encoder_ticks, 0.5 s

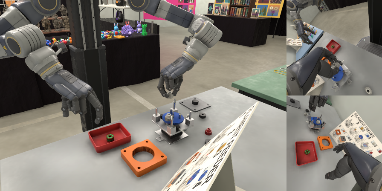R joints 77 57 -87 109 69 -67 -16, 440 -219 167, 0 0 -100, 73 69 0, 86, tips 15 -4 124, 24 97 126, 6 98 126, -10 40 66, -21 39 60. L joints 43 69 -87 83 104 -79 -74, 440 108 153, 0 0 -100, 34 94 0, 15, tips 15 -31 124, 24 -61 125, 6 -62 125, -10 -42 56, -22 -42 51. Torso joints 641. Base. Camera 955 -346 472, -75 49 -44, 55 84 0
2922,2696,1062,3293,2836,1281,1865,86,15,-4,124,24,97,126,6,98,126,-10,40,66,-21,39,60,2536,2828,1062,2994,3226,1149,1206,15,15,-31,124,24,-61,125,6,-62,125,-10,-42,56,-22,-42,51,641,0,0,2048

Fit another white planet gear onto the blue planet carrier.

2923,2696,1061,3294,2836,1281,1864,87,15,-4,124,24,97,126,6,98,126,-10,40,66,-22,39,60,2490,2800,1050,2908,3212,1176,1153,1,16,-43,121,23,-55,123,6,-57,123,-10,-43,56,-21,-42,51,642,0,0,2048
